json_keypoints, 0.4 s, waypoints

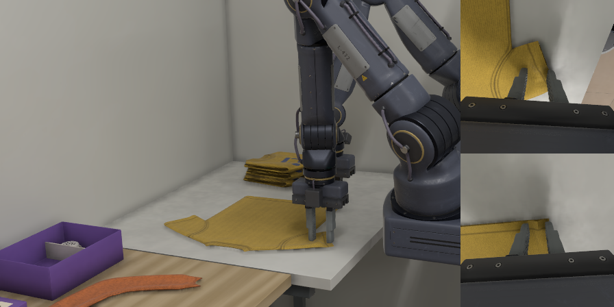R 368 -88 794, 1 0 -100, -100 -1 -1, 25. L 301 139 795, 0 1 -100, -100 -1 0, 30. Base. Camera -308 1589 1362, 48 -85 -23, -87 -48 -5
{"right": {"points": [367.8, -87.5, 914.3, 390.9, -87.7, 794.4, 346.1, -88.0, 794.2]}, "left": {"points": [301.1, 138.9, 914.5, 275.9, 139.3, 794.6, 326.0, 139.7, 794.5]}, "base": [0.0, 0.0, 0.000]}

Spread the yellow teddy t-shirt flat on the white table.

{"right": {"points": [371.1, -87.6, 912.3, 389.3, -87.6, 792.3, 353.4, -87.9, 792.2]}, "left": {"points": [304.8, 139.3, 912.9, 285.2, 139.4, 792.9, 324.7, 139.7, 792.9]}, "base": [-0.1, 0.0, 0.000]}
